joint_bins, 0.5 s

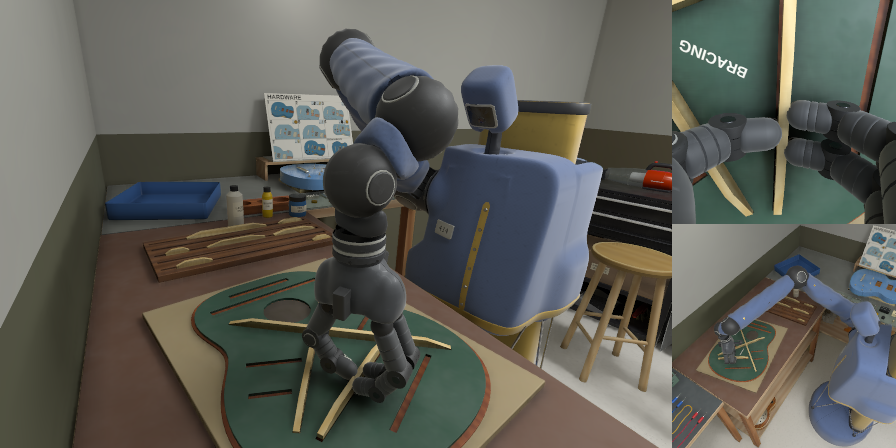R joints 131 -11 -121 73 -64 52 61, 764 260 29, -5 1 -100, -38 92 3, 2, tips 0 -13 158, 15 11 160, -15 11 160. Torso joints 345. Base. Camera 1038 541 377, -60 -73 -33, -78 62 3

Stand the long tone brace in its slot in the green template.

126 132 132 134 131 117 132 0 128 128 128 128 127 128 128 128 128 128 128 128 128
